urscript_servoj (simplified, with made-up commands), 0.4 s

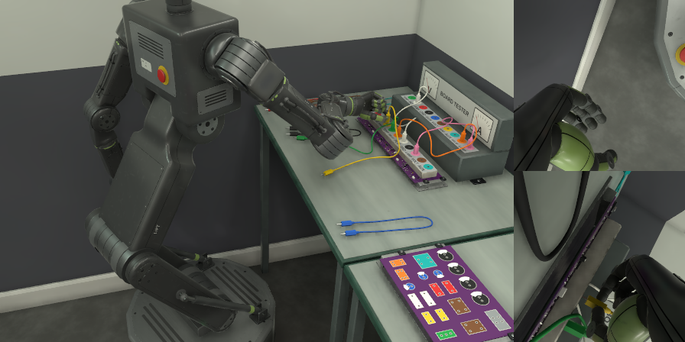R joints 41 22 -65 78 -35 -67 9, 631 -217 868, 52 -83 -21, 84 54 -5, 1, tips 18 35 106, 18 57 108, 6 45 63, -10 43 56, -22 42 51. L joints -34 11 -1 44 9 -29 37, -161 304 438, -69 -32 -65, -40 -58 71, 36, tips 15 -21 124, 21 -72 126, 4 -73 125, -12 -73 122, -27 -75 109. Torso joints 445. Base. Camera -649 -1121 1668, 52 65 -55, 77 -63 -1
right: servoj([0.7123, 0.3888, -1.1390, 1.3606, -0.6055, -1.1761, 0.1507])
right: rq_move(253)
right: set_thumb([0.018, 0.035, 0.106])
right: set_index([0.018, 0.057, 0.108])
right: set_middle([0.006, 0.045, 0.063])
right: set_ring([-0.010, 0.043, 0.056])
right: set_little([-0.022, 0.042, 0.051])
left: servoj([-0.5855, 0.1894, -0.0227, 0.7757, 0.1639, -0.5095, 0.6528])
left: rq_move(159)
left: set_thumb([0.015, -0.021, 0.124])
left: set_index([0.021, -0.072, 0.126])
left: set_middle([0.004, -0.073, 0.125])
left: set_ring([-0.012, -0.073, 0.122])
left: set_little([-0.027, -0.075, 0.109])
set_torso([0.445])
set_base([0.000, 0.000, 0.0000])

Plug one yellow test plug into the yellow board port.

right: servoj([0.7033, 0.4009, -1.0959, 1.3858, -0.5230, -1.1429, 0.1652])
right: rq_move(255)
right: set_thumb([0.022, 0.060, 0.089])
right: set_index([0.024, 0.033, 0.090])
right: set_ring([-0.010, 0.043, 0.055])
right: set_little([-0.021, 0.041, 0.052])
left: servoj([-0.5861, 0.1895, -0.0227, 0.7774, 0.1641, -0.5108, 0.6529])
left: rq_move(158)
left: set_thumb([0.015, -0.021, 0.125])
left: set_little([-0.027, -0.076, 0.110])
set_base([0.000, 0.000, 0.0001])
